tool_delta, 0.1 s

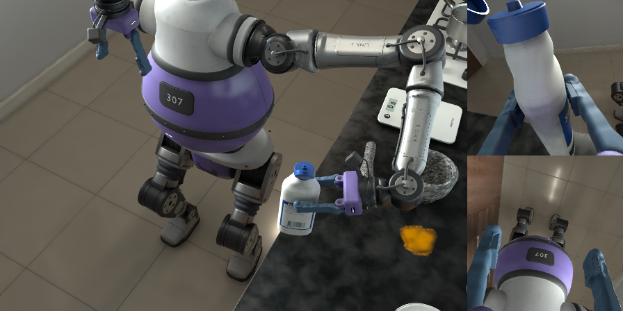R -227 650 859, 1 100 -1, -87 1 49, 100. L 154 848 655, -96 26 14, 14 0 99, 44. Camera 1019, 1 74 67, 100 -1 0

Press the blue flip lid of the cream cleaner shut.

R504482505506499500460 L516516525496500501490
